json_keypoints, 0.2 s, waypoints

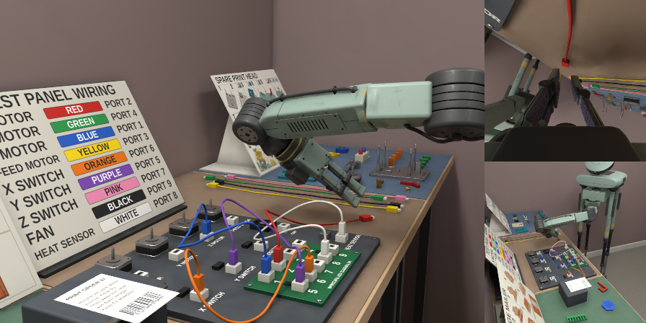R 618 -149 905, -79 7 -61, 16 -94 -30, 20. Base. Camera 1065 800 1199, -23 -95 -22, -97 23 0
{"arm": {"points": [712.5, -157.0, 979.1, 615.0, -130.1, 911.4, 621.3, -167.8, 899.4]}, "base": [0.0, 0.0, 0.000]}

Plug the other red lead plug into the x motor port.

{"arm": {"points": [705.2, -155.0, 969.8, 607.6, -127.3, 902.6, 613.6, -165.0, 890.3]}}
